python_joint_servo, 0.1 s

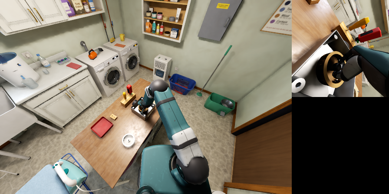R joints -25 64 97 -17 -31, 590 241 76, 18 -25 -95, 66 75 -7, 19, tips 15 24 124, 15 70 125, 6 45 62. Torso joints 869. Base. Camera 16 178 955, 63 4 -78, 6 -100 0
arm.servo_j([-0.433, 1.111, 1.697, -0.304, -0.535])
arm.gripper.move(0.019)
arm.move_thumb(0.015, 0.024, 0.124)
arm.move_index(0.015, 0.070, 0.125)
arm.move_middle(0.006, 0.045, 0.062)
torso.move(0.869)
base.move(0.000, 0.000, 0.000)

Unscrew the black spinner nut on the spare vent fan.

arm.servo_j([-0.405, 1.111, 1.657, -0.198, -0.108])
arm.gripper.move(0.020)
arm.move_thumb(0.015, 0.022, 0.124)
arm.move_index(0.015, 0.071, 0.125)
arm.move_middle(0.006, 0.044, 0.068)
